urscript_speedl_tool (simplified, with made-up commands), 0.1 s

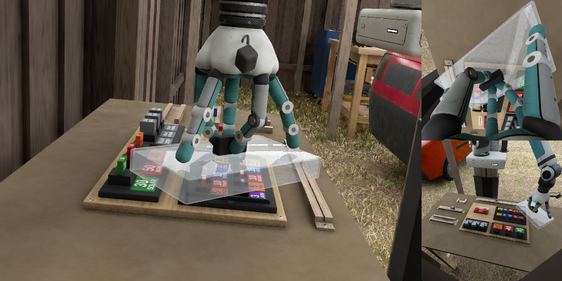R 40 171 634, 0 100 -1, -61 1 79, 9, tips 0 -13 146, 97 -32 142, 6 11 145, -6 11 146, -90 -30 145. Base. Camera 1153, 2 26 96, 100 -8 0

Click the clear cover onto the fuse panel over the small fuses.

speedl(in_tool([-0.094, 0.084, 0.000, 0.01, 0.00, -0.72]), a=5)
rq_move(229)
set_thumb([0.000, 0.000, 0.000])
set_index([0.000, 0.000, 0.000])
set_middle([0.000, 0.000, 0.000])
set_ring([-0.010, -0.001, 0.000])
set_little([0.005, 0.009, -0.002])
set_base([0.000, 0.000, 0.00])
